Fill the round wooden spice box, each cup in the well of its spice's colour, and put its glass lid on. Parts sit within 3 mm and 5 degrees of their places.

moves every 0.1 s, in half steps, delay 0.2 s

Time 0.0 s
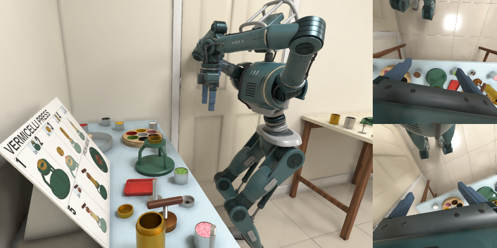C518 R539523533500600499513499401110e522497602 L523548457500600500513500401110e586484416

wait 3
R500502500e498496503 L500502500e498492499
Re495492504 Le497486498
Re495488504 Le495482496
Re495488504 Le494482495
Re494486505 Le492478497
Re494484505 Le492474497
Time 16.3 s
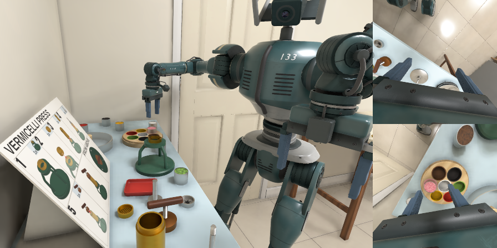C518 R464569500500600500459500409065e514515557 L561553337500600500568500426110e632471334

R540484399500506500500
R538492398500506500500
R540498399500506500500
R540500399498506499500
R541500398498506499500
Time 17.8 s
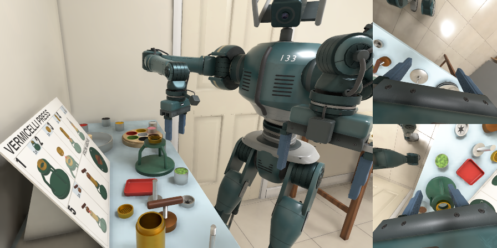C518 R496570421500600501444501417065e464509489 L561553337500600500568500426110e632472334

R515578461499506502500
R506568479e502526474
R499546494498504499500e502514491
R500524500e501510498
hold
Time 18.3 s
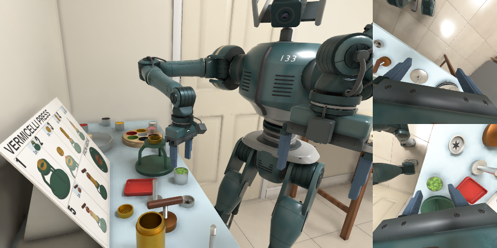C518 R500588411500600500440500420065e464516476 L561553337500600500568500426110e632472334

R499502502
hold
hold
R501520498
R502540497500498500492
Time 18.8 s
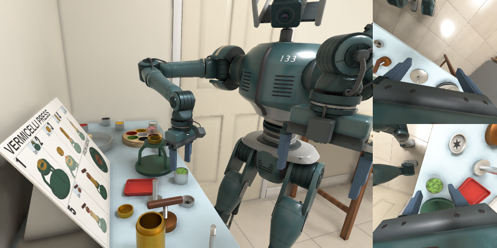C518 R499588411500600500440500420065e464517476 L561553337500600500568500426110e632472334

R501546498
R500538500
R500524500
hold
hold
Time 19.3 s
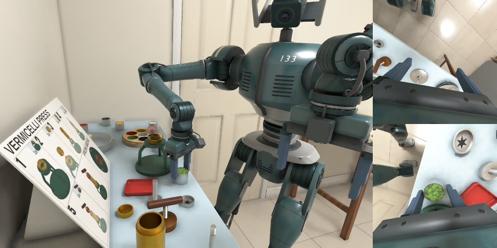C518 R500598411500600500441500419057e465522475 L561553337500600500568500426110e632472334

R500498500500500500460
R500500500500500500460
R500500500500500500460
R500500500500500500490
R500494500500500500490
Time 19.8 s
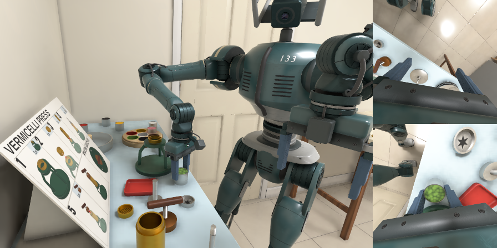C518 R500598411500600500441500419048e465522475 L561553337500600500568500426110e632472334

R500460500500500500490
R499422502499502502500
R496400505499506502500
R490398513500510500500
R479404527501514498500
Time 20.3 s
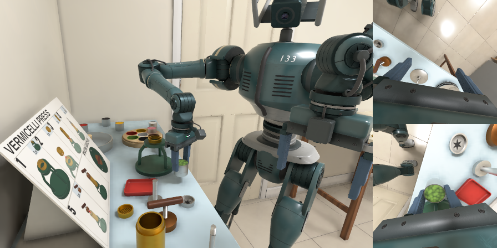C518 R499584411500600499439499421047e464516477 L561553337500600500568500426110e632472334

R470410542501514498500e500450558
R457422558502514501500
R450436568502514501500
R443454577500514500500
R439468582500514500500
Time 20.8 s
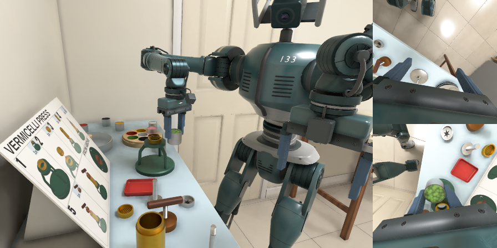C518 R489561425500600500429500430047e465505495 L561553337500600500568500426110e632472334

R437478585500514500500
R435484587503514500500
R434492588503514500500
R434496588502514501500
R434502588500514500500
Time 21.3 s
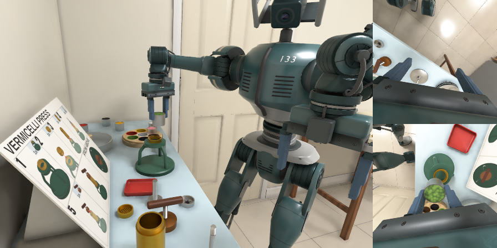C518 R472556448500600500421500439047e473507521 L561553337500600500568500426110e632472335

R433504587500514500500
R434510585500514500500
R437514585502514501500
R438524583502514501500
R438534581500514500500
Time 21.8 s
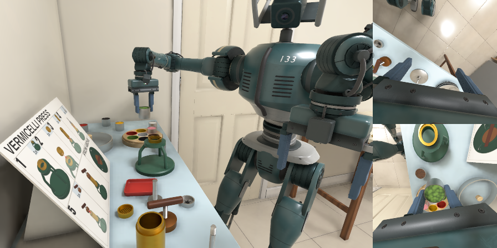C518 R455559471500600500413500450047e485511538 L561553337500600500568500426110e632472335

R441550576500514500500
R450566568500514500500
R461582553500514503500
R469590540500514503500
R482584524500514500500
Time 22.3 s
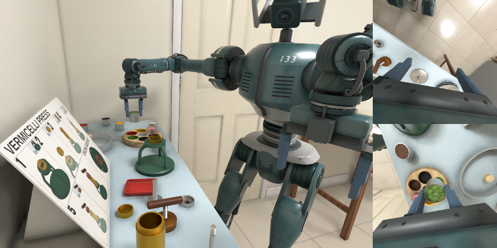C518 R441575489500600500408500462047e492512545 L561553337500600500568500426110e632472335

R493568509500512500500
R497544500500508500500
R498524499
R500510500
hold
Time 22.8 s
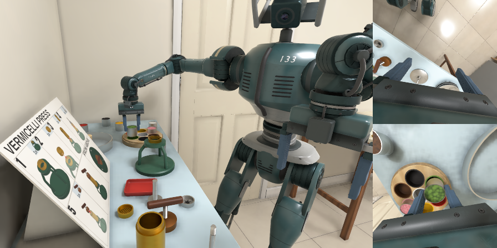C518 R439589491500600500405500468047e490513543 L561553337500600500568500426110e632472335

hold
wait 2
R502504501
R504508501
R503512500
R500516500
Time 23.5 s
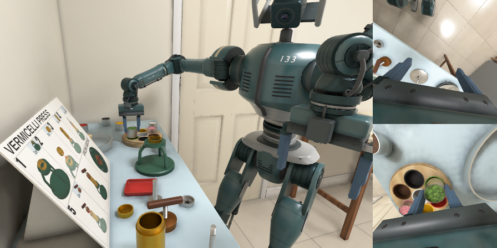C518 R440590491500600500405500468047e490513543 L561553337500600500568500426110e632472335

R500518500
R500520500
R500518500
R500518500
hold
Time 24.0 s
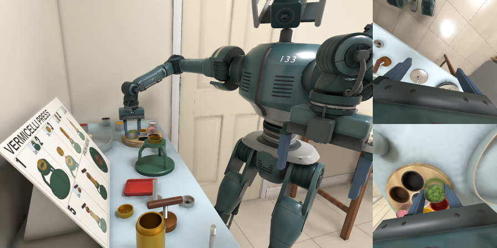C518 R440595491500600500405500468047e489513542 L561553337500600500568500426110e632472335

hold
R500502500
hold
R500502500500500500510
R500502500500500500508
hold
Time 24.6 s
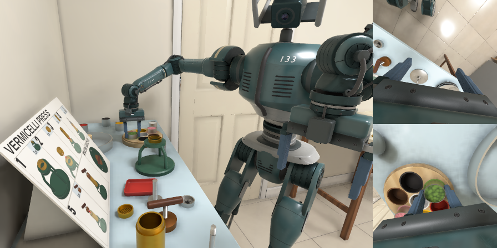C518 R440596491500600500405500468052e489513542 L561553337500600500568500426110e632472335

hold
R500494500
R500472500
R501450506499502502507
R511446534500506500500
R523458568500510500500
